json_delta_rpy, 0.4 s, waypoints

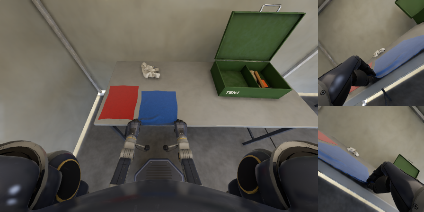R 407 -117 25, 67 2 -74, 74 2 67, 0, tips 13 40 125, 20 51 126, 4 50 127, -13 47 121, -27 49 109. L 409 139 23, 67 -5 -74, -74 5 -67, 0, tips 14 -42 125, 21 -52 126, 4 -50 126, -13 -47 122, -27 -49 109. Base. Head 0 57. Camera 101 0 723, 54 0 -84, 0 -100 0

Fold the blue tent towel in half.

{"right": {"position": {"x": 6.5, "y": 0.1, "z": 25.6}, "rotation": {"roll": 0.0, "pitch": -0.2, "yaw": 0.0}, "thumb": {"thumb_x": 3.9, "thumb_y": 21.3, "thumb_z": -8.4}, "index": {"index_x": -0.1, "index_y": -11.7, "index_z": -4.8}, "middle": {"middle_x": 1.0, "middle_y": -7.9, "middle_z": -3.9}, "ring": {"ring_x": 0.0, "ring_y": -0.1, "ring_z": 0.0}, "little": {"little_x": 0.1, "little_y": 0.0, "little_z": 0.0}}, "left": {"position": {"x": 7.3, "y": 0.1, "z": 25.5}, "rotation": {"roll": 0.1, "pitch": -0.5, "yaw": 0.0}, "thumb": {"thumb_x": 2.7, "thumb_y": -21.7, "thumb_z": -8.5}, "index": {"index_x": -1.4, "index_y": 14.8, "index_z": -6.2}, "middle": {"middle_x": 0.6, "middle_y": 6.2, "middle_z": -3.4}, "ring": {"ring_x": 0.0, "ring_y": 0.1, "ring_z": 0.0}, "little": {"little_x": 0.1, "little_y": 0.0, "little_z": 0.0}}, "base": {"forward": 0.1, "left": 0.5, "turn_left": 0.0}, "head": {"pan": 0.2, "tilt": -0.1}}
